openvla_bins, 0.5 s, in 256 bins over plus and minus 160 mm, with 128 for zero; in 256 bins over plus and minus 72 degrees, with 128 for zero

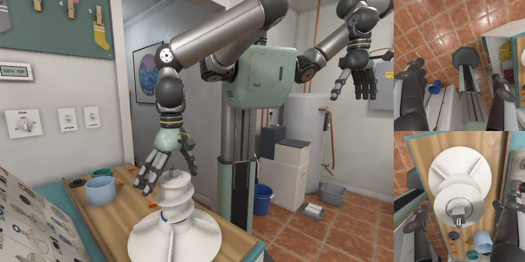R -63 131 514, 1 98 21, -76 15 -63, 126, tips 0 -73 146, 23 94 137, 0 74 147, -23 96 134. L 530 -122 640, 1 98 20, -96 7 -28, 126, tips 0 76 145, 23 -74 147, 0 -74 147, -23 -74 147. Base. Camera 425, -1 -98 -20

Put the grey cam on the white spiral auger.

127 105 124 128 128 128 255 128 126 127 128 130 126 128 128 128 128 130 127 128 128 128 128 128 128 255 128 128 128 128 128 128 128 128 128 128 128 128 128 128 128
